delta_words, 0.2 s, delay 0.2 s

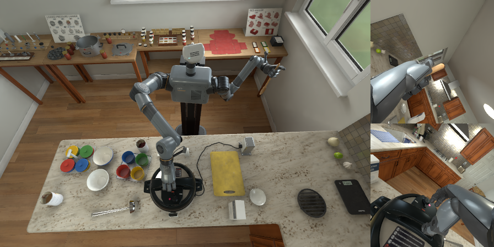R -82 905 197, 0 100 -2, 3 -2 -100, 57, tips 17 10 124, 27 84 124, 6 84 125, -16 84 121. L 567 792 853, -49 -35 -80, -85 -1 52, 0, tips 57 -99 77, 25 -46 57, 6 -44 53, -14 -42 47. Base. Camera 1272, -1 86 51, 100 1 0

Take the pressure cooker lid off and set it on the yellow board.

R left 1 down 11 open 1t500500500m500500500r500501500 L left 1i500499499m500497499r500499499 B500500500
